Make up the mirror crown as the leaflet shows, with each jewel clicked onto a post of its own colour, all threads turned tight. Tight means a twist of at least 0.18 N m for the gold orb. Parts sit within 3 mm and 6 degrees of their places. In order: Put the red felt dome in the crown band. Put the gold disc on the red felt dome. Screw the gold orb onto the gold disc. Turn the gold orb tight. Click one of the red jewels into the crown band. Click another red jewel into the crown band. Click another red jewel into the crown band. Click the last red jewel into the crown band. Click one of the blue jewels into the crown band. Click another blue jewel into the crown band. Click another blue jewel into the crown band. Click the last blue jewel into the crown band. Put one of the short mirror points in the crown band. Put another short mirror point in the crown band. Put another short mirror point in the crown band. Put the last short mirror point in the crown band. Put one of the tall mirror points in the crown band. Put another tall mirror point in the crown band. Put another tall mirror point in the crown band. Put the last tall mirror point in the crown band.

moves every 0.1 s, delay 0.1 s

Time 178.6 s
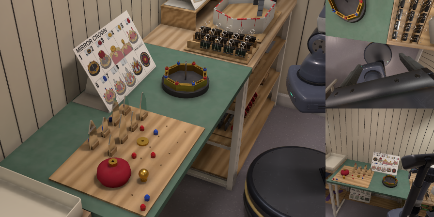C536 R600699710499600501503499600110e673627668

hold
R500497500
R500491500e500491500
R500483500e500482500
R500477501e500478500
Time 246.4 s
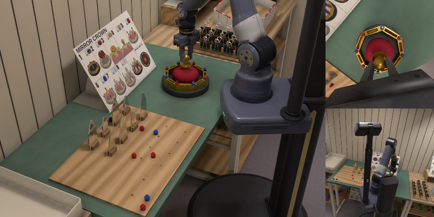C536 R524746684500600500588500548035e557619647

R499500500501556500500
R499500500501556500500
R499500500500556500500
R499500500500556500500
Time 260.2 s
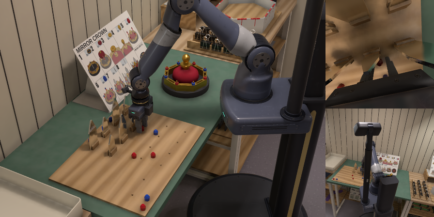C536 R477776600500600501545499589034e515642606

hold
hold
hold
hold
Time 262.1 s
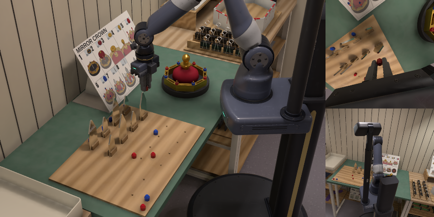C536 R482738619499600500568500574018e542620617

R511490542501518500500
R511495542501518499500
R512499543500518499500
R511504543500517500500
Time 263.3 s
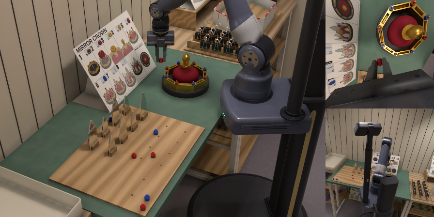C536 R497740674500600500600500500017e546621641

R510511536501517500500
R509515534501514500500
R508519529500510500500
R505520518
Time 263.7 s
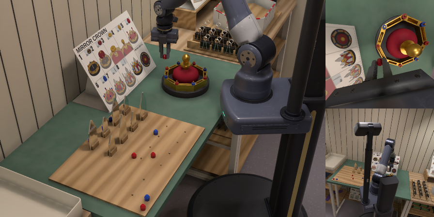C536 R502747691500600500596500473017e544627654

R503517508
R501513502501500500500
R501510500
R501506499
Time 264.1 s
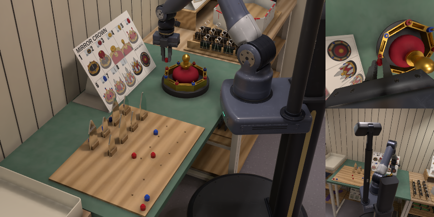C536 R503754695500600500596500471017e542630657

hold
R500499500
R500499500
hold
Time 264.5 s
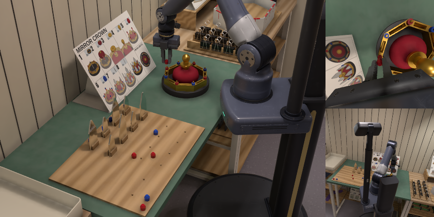C536 R503755695500600500596500471017e541631657

hold
hold
R500500499
hold
hold
R501499499
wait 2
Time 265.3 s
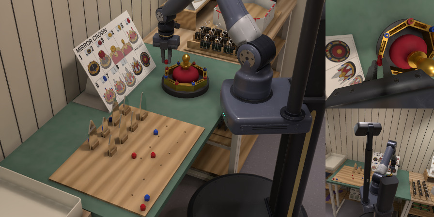C536 R502755695500600500596500471017e541631657

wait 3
R501503500
R501506500
R502508500500500501500
R501508500
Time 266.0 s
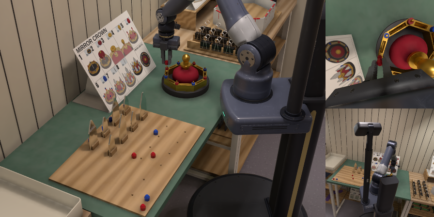C536 R503757695500600500596500471017e541632658

R501507500
R500507500
R500508500
R501509500
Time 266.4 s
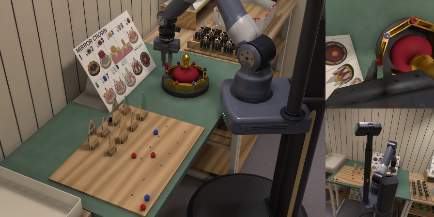C536 R503760695500600500596501471017e539633659

R501511500
R500513500
R500514500
hold
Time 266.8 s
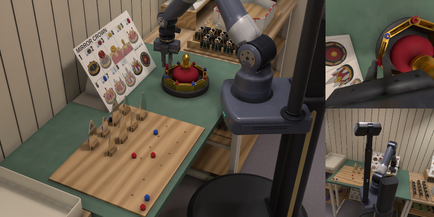C536 R503761695499600501596501471017e539634660

R500508500
R500504500
R500500500
R500497500
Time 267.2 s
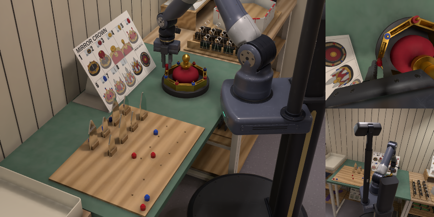C536 R503761695499600501596501471017e539634660

R500496500
hold
hold
R500496500500500500513
hold
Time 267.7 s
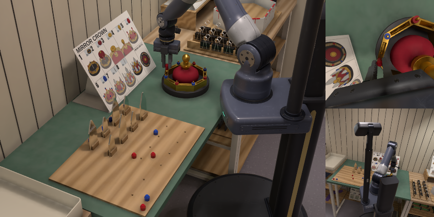C536 R503761695500600500596501471017e539634660

hold
hold
hold
hold
R501495499
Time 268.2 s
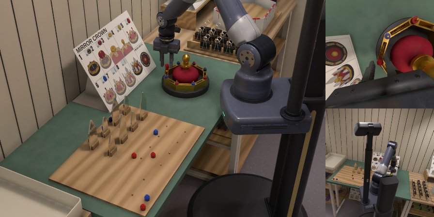C536 R503760695500600500596501471030e539634660

R501488498
R500481491
R499479480500499500504
R497484465500497500500
